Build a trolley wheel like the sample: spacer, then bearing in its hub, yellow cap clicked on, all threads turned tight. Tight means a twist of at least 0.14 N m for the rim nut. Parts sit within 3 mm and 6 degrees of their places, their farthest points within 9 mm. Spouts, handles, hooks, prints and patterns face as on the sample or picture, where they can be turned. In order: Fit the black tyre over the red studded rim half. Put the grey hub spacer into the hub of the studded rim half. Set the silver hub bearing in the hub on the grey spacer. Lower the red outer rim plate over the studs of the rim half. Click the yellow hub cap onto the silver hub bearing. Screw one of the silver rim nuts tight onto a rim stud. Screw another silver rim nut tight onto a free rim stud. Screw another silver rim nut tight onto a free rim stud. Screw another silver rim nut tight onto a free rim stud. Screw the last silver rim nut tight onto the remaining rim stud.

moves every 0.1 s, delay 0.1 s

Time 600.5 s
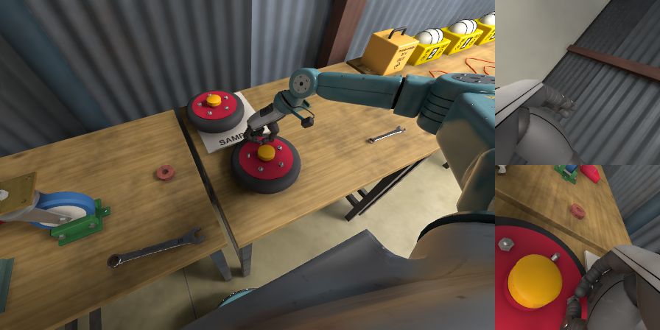C554 R510623363501600500400501508001t518535606i518559607m506543570e590559325 L362479272466497594591526533096t515512623i521394624m504394625e378525178 E475554

R500500500500501501500t500499500i500501500m500500501
R500501500501479500500t500498500i500502500
R499501500500464500500e479514507
R499500500500454500500t500498500
R499500499500447500500t500498500m500500502
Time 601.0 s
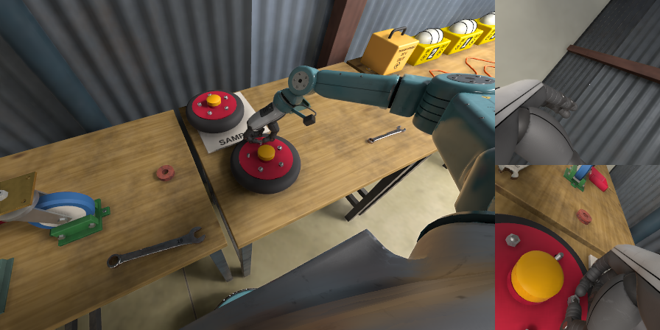C554 R510623363500600500401500485003t517534606i518561607m506543571e588559325 L362479272466497594591526533096t515512623i521394624m504394625e378525178 E475554

R498499499500444500500i499501501
R498499499500444500500m500500503
R499499499500459500500
R500499500500480500500
hold
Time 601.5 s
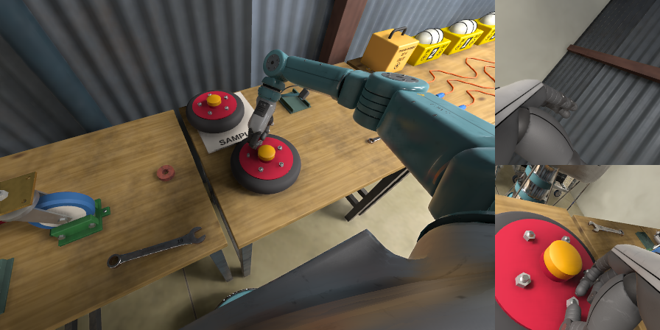C554 R510623362499600499446499416006t517532606i518562608m507543574e564562332 L362480272466497594591526533096t515512623i521394624m504394625e378525178 E475554

hold
hold
hold
R500500500500499499500t500501500i500499500
R500500501500502499500t500502500
